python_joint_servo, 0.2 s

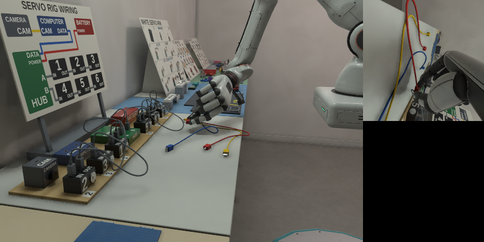R joints 13 38 124 -63 -76 -30, 611 113 51, 80 34 -49, -38 92 1, 0, tips 28 55 175, 31 87 179, 8 53 98, -14 52 85, -30 52 79. Torso joints 584. Base. Camera 407 1161 344, 22 -94 -28, -97 -23 1
arm.servo_j([0.226, 0.670, 2.156, -1.103, -1.322, -0.524])
arm.gripper.move(0.000)
arm.move_thumb(0.028, 0.055, 0.175)
arm.move_index(0.031, 0.087, 0.179)
arm.move_middle(0.008, 0.053, 0.098)
arm.move_ring(-0.014, 0.052, 0.085)
arm.move_little(-0.030, 0.052, 0.079)
torso.move(0.584)
base.move(0.000, 0.000, 0.000)

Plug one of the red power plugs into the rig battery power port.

arm.servo_j([0.219, 0.533, 2.227, -1.147, -1.316, -0.479])
arm.move_thumb(0.029, 0.063, 0.172)
arm.move_index(0.031, 0.080, 0.177)
arm.move_ring(-0.014, 0.051, 0.086)
arm.move_little(-0.029, 0.052, 0.079)
